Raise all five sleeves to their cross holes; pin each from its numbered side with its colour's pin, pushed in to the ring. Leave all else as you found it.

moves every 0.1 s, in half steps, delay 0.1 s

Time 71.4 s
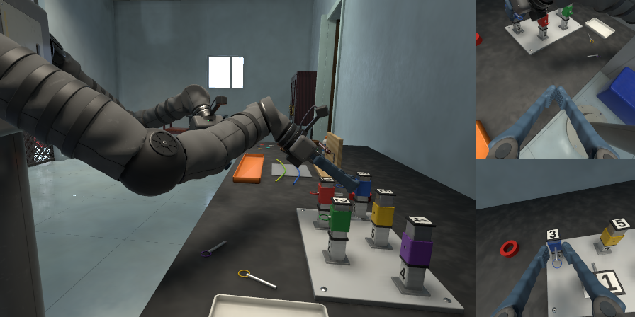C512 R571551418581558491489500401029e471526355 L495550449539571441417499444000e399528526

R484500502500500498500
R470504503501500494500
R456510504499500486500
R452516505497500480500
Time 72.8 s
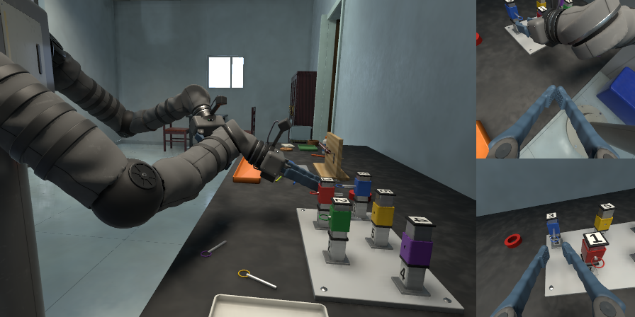C512 R558555420590543491490500401029e464537351 L495550449539571441417499444000e399528526

R514500497
R514500497
R514500499
R514500499
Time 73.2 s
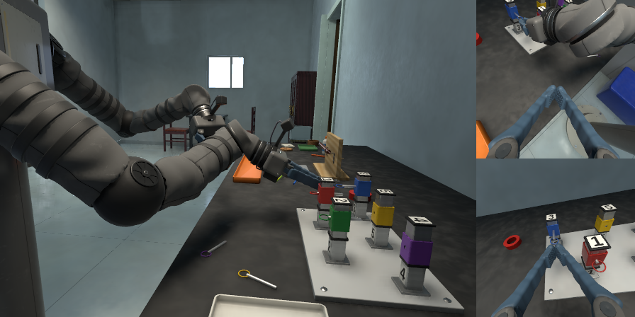C512 R560555419590543490489500401000e465536351 L495550449539571441417499444000e399528526

R514500499
R516500498
R518500498
R522500497
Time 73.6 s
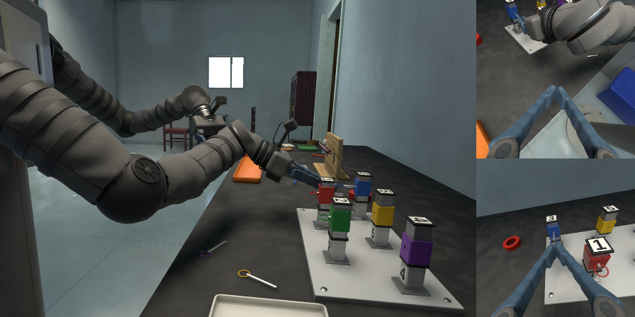C512 R561555419590543491490500401000e465535351 L495550449539571441417499444000e399528526

R524500497
R526500496
R521500495
R518500496
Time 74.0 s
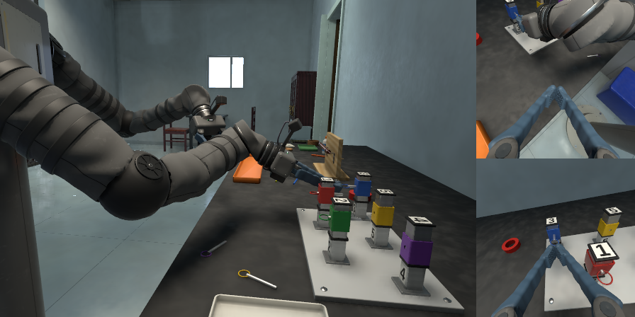C512 R564555419590543491490500401000e467533351 L495550449539571441417499444000e399528526

R518500496
R518500498
R516498498
hold
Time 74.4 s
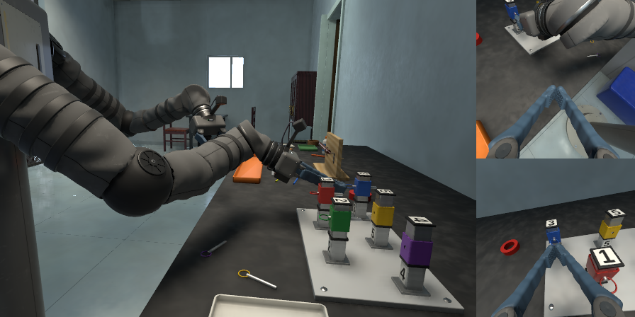C512 R567555418590543491489500401000e468532352 L495550449539571441417499444000e399528526

hold
R492498500500500500514
R476496502
R446494506
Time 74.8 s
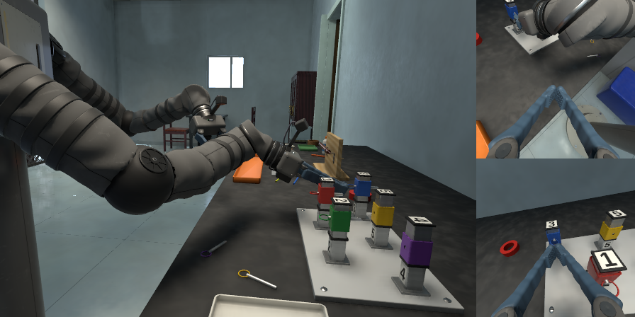C512 R567555418590543490489500401001e467533352 L495550449539571441417499444000e399528526

R417488507
R397486499
R389486483499496504500
R400488449498492509500
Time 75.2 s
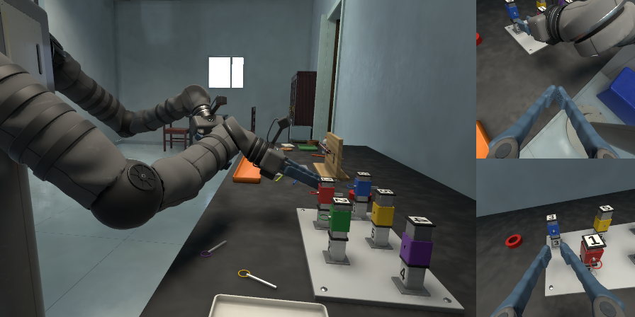C512 R553553419590543491490500400020e460540348 L495550449539571441417499444000e399528526

R417490419497486513500e464530398 L500502498502498500540
R434494394497484515500e471516373 L499504486503494503540
R443494386498482517500 L497508470504490507540
R444496384498482519500 L497512451507484513540
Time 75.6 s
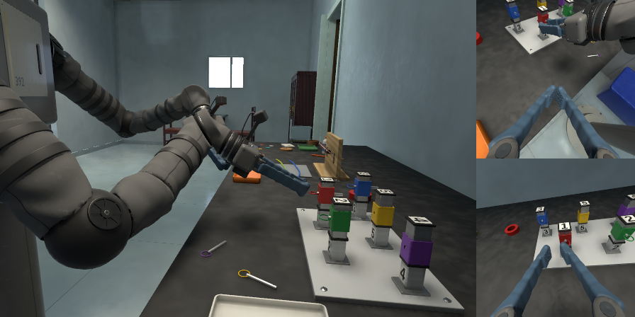C512 R538552405587550498499499400020e455544328 L495550448540571442418499442005e400529525

R446496381496480519500 L496516437510478516533
R446496381496480519500 L496518421511472522500
R448496381496480519500 L496520411514466524500
R448496381498480519500 L494522403514464525500e596486435
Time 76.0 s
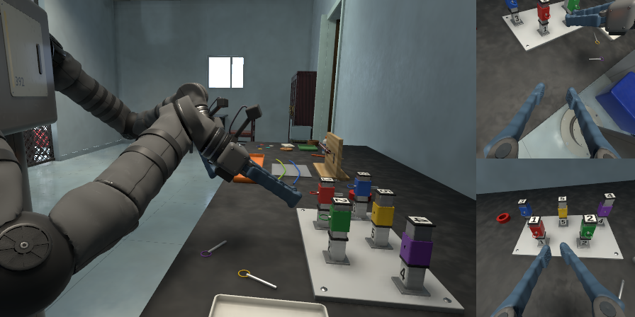C512 R529551385581558507510498401020e449539303 L494553437539578452427494432049e410530518

R446496381499480521500 L491524399515464527500e604466435
R446496381499480521500 L491524399515464527500e611448431
R446494383497480521500 L491524401515464527500e611438423
R450494390498482519500 L491524401515462527500e609434411
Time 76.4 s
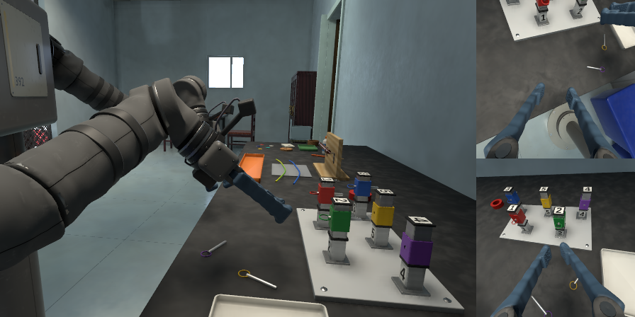C512 R520550365573567515522498403020e440522277 L493557420534588466445490417049e429523506

R453494404498484517500 L491524401515462527500e602432400
R464496426499486513500 L490524402515464527500e594430390
R473496445500490510500 L489522400515464527500e583432380
R484498467 L491522401515464527500e571434373
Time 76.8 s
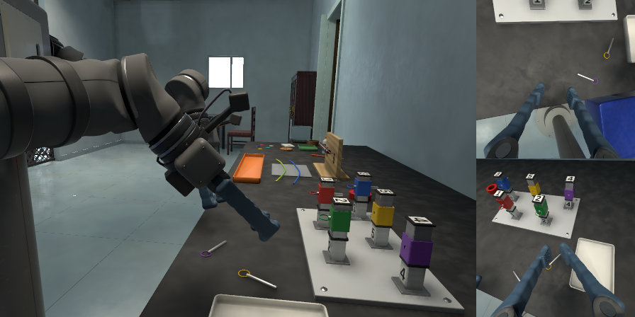C512 R513549349565573521531499405020e431500261 L491562403525595481466490406049e445512489

L491522401515464527500e558438368
L491520410512468524500e543440375
L492518420511472522500e531448386
L493514436508476517500e517464406
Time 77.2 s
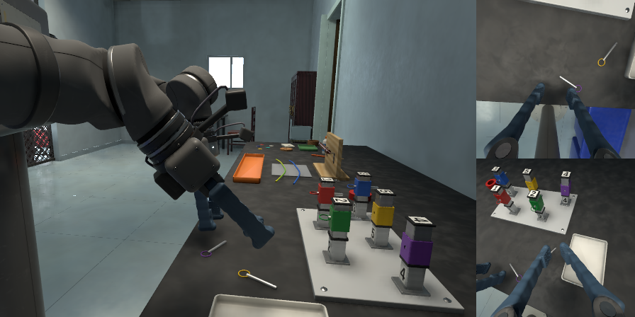C512 R511549346563574522532500405020e429495259 L490566386512599494487495401049e454501467

L495510450507482513500
L497506468504488507500
hold
hold
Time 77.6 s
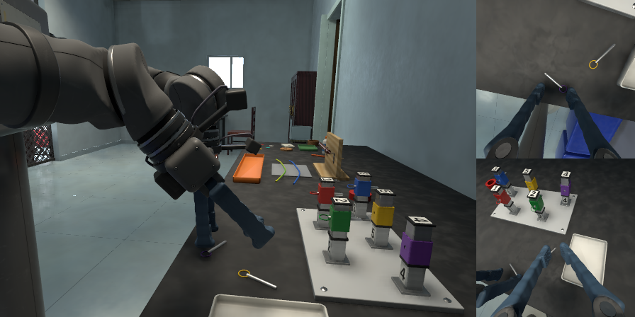C512 R511549346563574522532500405020e430495259 L489567378505600499498499400049e455498456

hold
hold
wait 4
L503510505
L505520511
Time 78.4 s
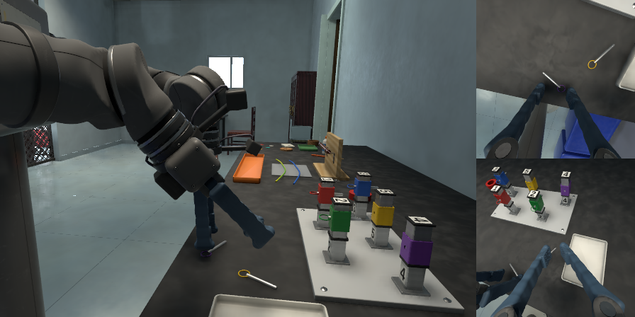C512 R511549346563574522532500405020e429495259 L489567378505600498498499400049e455499456

L508528515
L507530511
L505522505498502500500
L502512501498506500500
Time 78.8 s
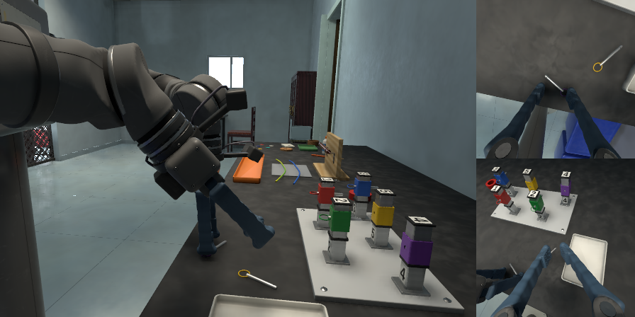C512 R511549346563574522532500405020e429495259 L490572380505600499498499400049e454501457

L504504499500510500500
L504504499500516500500
L505504497502524500500
L507504496502530500500
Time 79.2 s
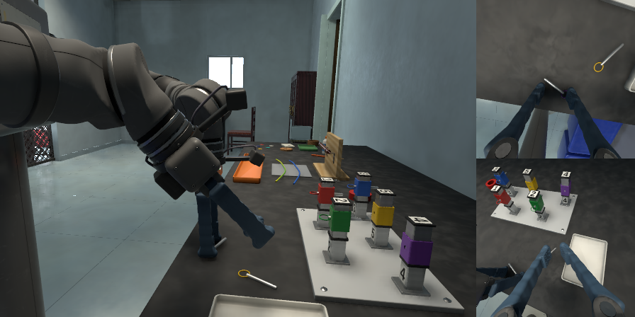C512 R511549346563574522532500405020e429495259 L491572380505600497491498400048e454501458

L509504496502536500500
L509504496500538500500
L509504494500538498500
L509504494500538498500
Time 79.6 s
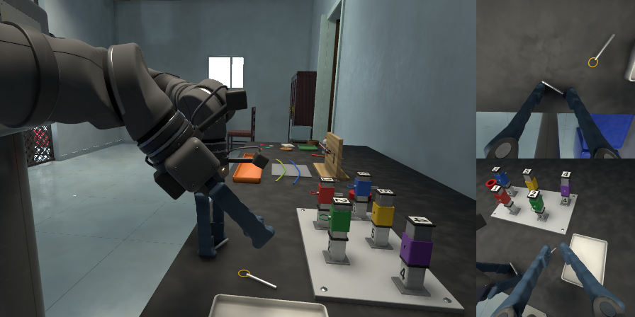C512 R511549346563574522532500405020e429495259 L492572379504600496471498404049e455499457

L508504492501538498500
L508504492502538500500
L508504492502538500500
L506504492500538500500
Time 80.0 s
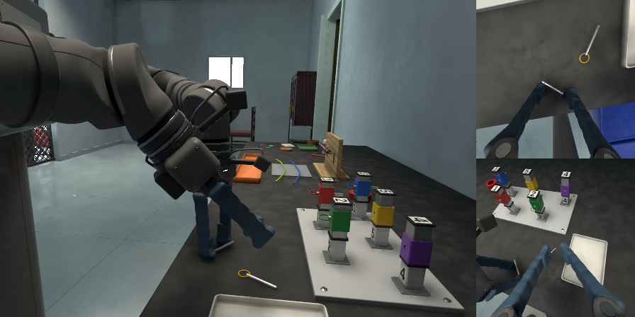C512 R511549346563574522532500405020e429495259 L494572378503600496451498413048e455497455

L506504492500538498500
L506504490500536498500
L504504493501532498500
L503502493502524500500
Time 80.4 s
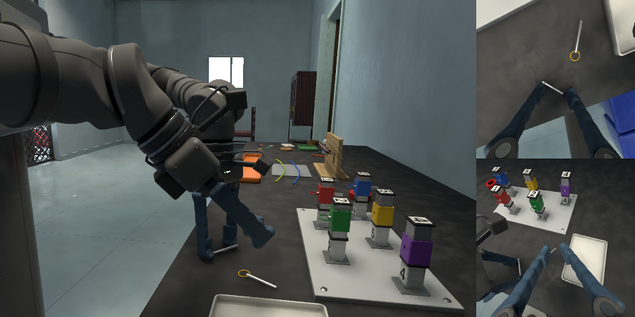C512 R511549346563574522532500405020e429495259 L495572376502600495433497426048e455496453

L501496498
L500488500500502500490e500500502
L498482500495496497460
L498480499491492496460
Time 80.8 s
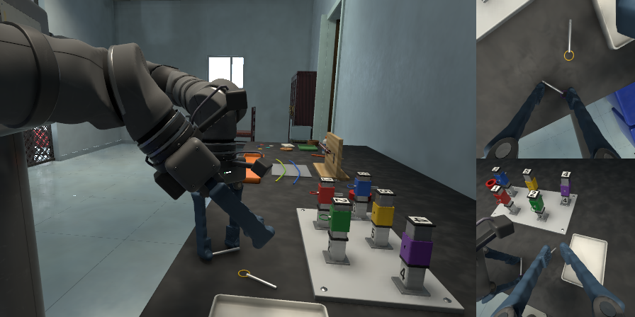C512 R511549346563574522532501405020e429495259 L495571376502600495428498431049e455495453

L498484499487492495460
L495490497484494493460
L495496497482494494500
L495498495480496492500
